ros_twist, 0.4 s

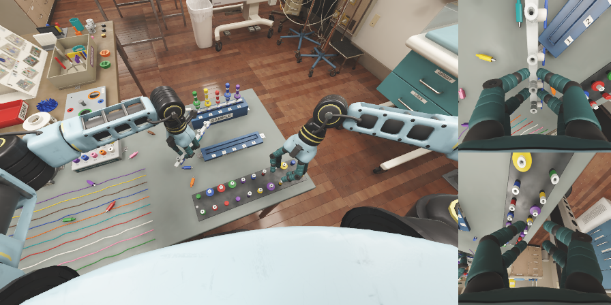R 300 -213 116, -24 36 -90, -84 -55 1, 26, tips 19 -21 131, 19 21 131, -19 21 131, -19 -21 131. L 446 84 87, -1 1 -100, -62 -78 0, 8, tips 19 10 130, 19 -14 131, -19 -14 130, -19 11 130. Base. Head -10 60. Camera 119 -13 609, 49 -9 -87, -17 -98 0

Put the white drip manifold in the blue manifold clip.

right_twist: {linear: {x: 0.000, y: -0.001, z: 0.000}, angular: {x: 0.00, y: 0.00, z: 0.00}}
right_gripper: {position: 0.027}
right_thumb: {thumb_x: 0.000, thumb_y: 0.000, thumb_z: 0.000}
right_index: {index_x: 0.000, index_y: 0.000, index_z: 0.000}
right_middle: {middle_x: 0.000, middle_y: 0.000, middle_z: 0.000}
right_ring: {ring_x: 0.000, ring_y: 0.000, ring_z: 0.000}
left_twist: {linear: {x: 0.033, y: -0.152, z: -0.012}, angular: {x: 0.01, y: -0.02, z: -0.69}}
left_gripper: {position: 0.000}
left_thumb: {thumb_x: -0.002, thumb_y: -0.010, thumb_z: -0.008}
left_index: {index_x: 0.000, index_y: 0.013, index_z: -0.013}
left_middle: {middle_x: 0.000, middle_y: 0.013, middle_z: -0.012}
left_ring: {ring_x: 0.000, ring_y: -0.012, ring_z: -0.012}
cmd_vel: {linear: {x: 0.000, y: 0.000}, angular: {z: 0.000}}
head: {pan: 0.00, tilt: 0.00}
